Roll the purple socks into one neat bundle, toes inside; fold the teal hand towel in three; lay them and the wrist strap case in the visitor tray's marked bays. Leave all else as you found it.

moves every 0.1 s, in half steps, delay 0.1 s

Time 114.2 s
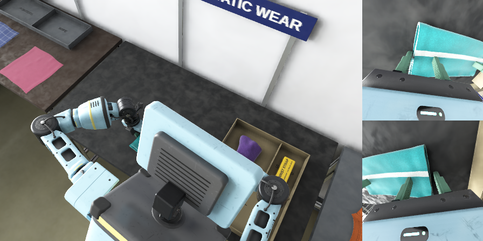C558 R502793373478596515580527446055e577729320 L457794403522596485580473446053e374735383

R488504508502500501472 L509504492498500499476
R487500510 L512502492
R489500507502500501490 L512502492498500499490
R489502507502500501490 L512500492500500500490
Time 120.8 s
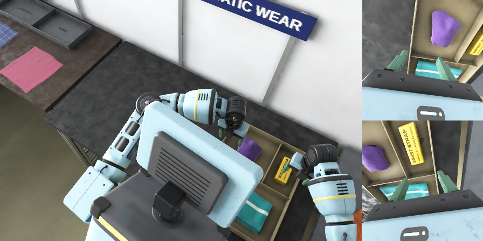C558 R612762347493600504583508446074e614722269 L553762386506600496583493445075e474715395

hold
hold
hold
hold
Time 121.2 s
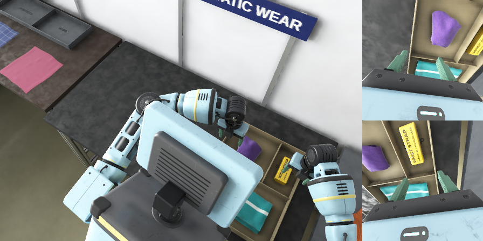C558 R612762347493600504583508446074e614722269 L553762386506600496583493445075e474715395

hold
hold
hold
hold
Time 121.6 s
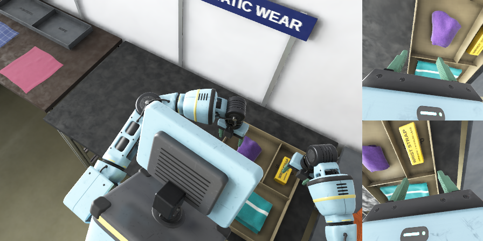C558 R611762347493600504583508445074e614722269 L553762386506600496583493445075e474715395

done
